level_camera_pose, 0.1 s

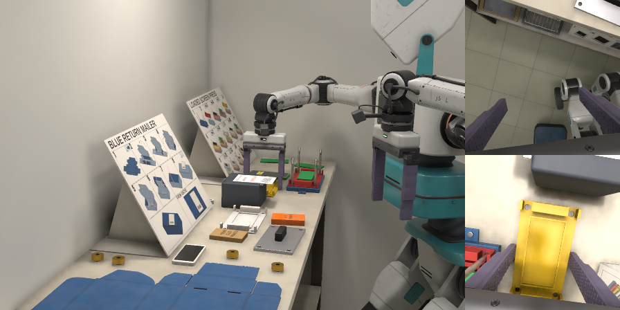R 106 548 1988, 0 100 0, -98 0 22, 93. L 350 413 1354, 0 100 0, -22 0 98, 128. Base. Camera 561, 0 22 97, 100 -1 0
R527637747500600500402500522093 L587603589500600500478500598128 B500500500

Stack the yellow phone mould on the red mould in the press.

R527633747500600500402500522088
